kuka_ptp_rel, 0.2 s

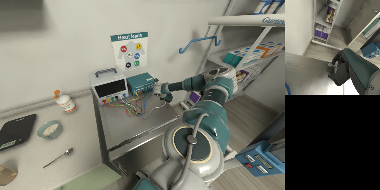R joints 80 97 -115 99 -129 77 -26, 285 -626 867, 21 -13 -97, -66 -75 -4, 0, tips 18 35 106, 19 55 108, 6 44 64, -10 41 57, -22 41 52. Torso joints 745. Base. Head -53 44. Camera 101 -72 1470, 43 -57 -70, -80 -60 0

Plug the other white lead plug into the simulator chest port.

PTP_REL {A1 1.17, A2 1.52, A3 2.33, A4 -1.32, A5 3.34, A6 -4.00, A7 -8.19}
